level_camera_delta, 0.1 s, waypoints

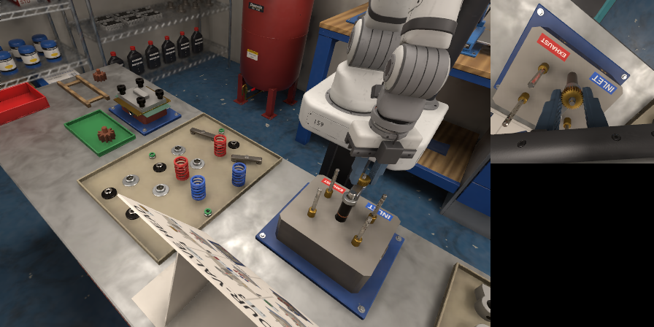R 261 401 405, 0 100 0, 100 0 1, 26. Base. Camera 570, 4 68 73, 100 -6 0

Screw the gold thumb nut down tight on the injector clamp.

R501499500500499500474 B500500501
